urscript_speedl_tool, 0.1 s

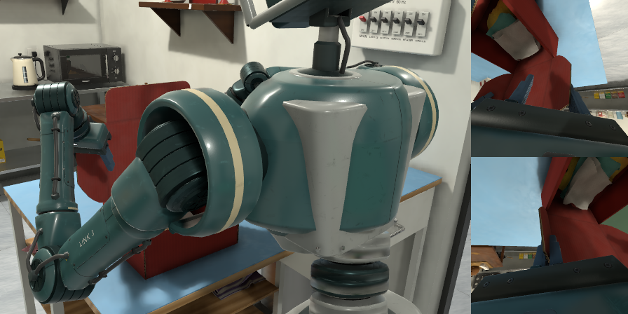R -62 339 1088, -54 82 18, -32 0 -95, 4. L -298 338 887, 7 79 60, -99 -1 13, 62. Base. Camera 570, 1 33 94, 100 -3 0

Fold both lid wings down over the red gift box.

speedl(in_tool([0.002, 0.021, -0.002, 0.20, 0.02, 0.28]), a=5) # right
rq_move(244) # right
speedl(in_tool([0.013, -0.028, -0.010, 0.20, -0.12, 0.26]), a=5) # left
rq_move(112) # left
set_base([0.000, 0.000, 0.00])
